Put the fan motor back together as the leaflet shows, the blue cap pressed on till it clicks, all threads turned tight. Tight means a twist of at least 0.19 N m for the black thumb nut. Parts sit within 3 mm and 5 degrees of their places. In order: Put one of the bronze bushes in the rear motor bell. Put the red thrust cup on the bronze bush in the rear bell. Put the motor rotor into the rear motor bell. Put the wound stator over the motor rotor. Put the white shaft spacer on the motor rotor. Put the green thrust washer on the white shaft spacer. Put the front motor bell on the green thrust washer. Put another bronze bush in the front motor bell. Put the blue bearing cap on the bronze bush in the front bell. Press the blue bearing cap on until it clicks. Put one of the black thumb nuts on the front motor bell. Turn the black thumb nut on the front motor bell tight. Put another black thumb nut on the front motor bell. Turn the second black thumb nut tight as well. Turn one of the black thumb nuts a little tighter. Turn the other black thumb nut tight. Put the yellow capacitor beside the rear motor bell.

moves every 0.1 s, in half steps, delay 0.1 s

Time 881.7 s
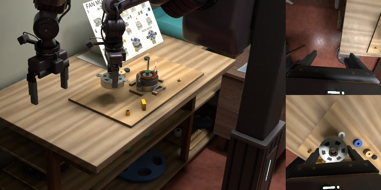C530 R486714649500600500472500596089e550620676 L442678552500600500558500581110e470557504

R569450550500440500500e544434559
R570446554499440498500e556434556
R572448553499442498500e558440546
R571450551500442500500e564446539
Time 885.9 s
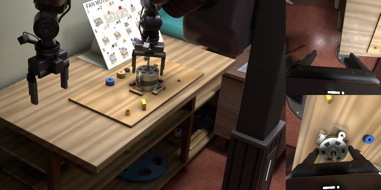C530 R518719673500600500401500510100e576608695 L442678552500600500558500581110e470557504

hold
R502490499500502500500
R501478497500504500500
R500468489500510500500
R496462477500516500500
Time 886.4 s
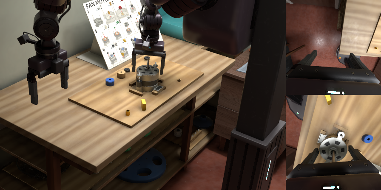C530 R518718673500600500401500511100e577607696 L442678552500600500558500581110e470557504

R488470459500522500500
R482490440500528500500
R477508425500534500500
R475520415500536500500
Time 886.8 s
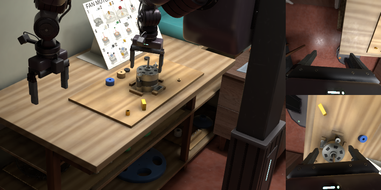C530 R515712665499600500404499528100e574607695 L443678552500600500558500581110e470557504

R473526409500536500500e439536462
R474528407500534500500e436536454
R474526407500534500500
R473526405500536500500
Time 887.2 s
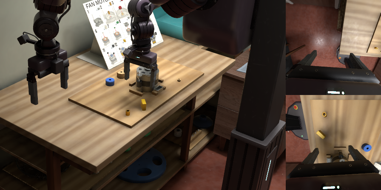C530 R509717645500600501415500553100e561615686 L442678552500600500558500581110e470557504

R473526411498534501500
R478522422498530501500
R482516440500522500500
R489512461500514500500
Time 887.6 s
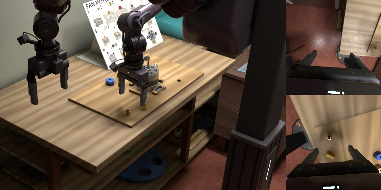C530 R503723625500600500432500573100e551625674 L442678552500600500558500581110e470557504

R495506480500508500500
R501500493
hold
R503498501
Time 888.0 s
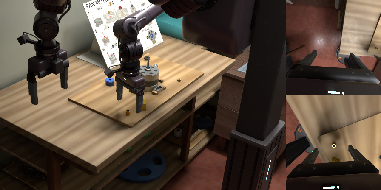C530 R501725619501600500437500578100e548627669 L442678552500600500558500581110e470557504

hold
hold
R501518502499500503460
R499534503499500503460
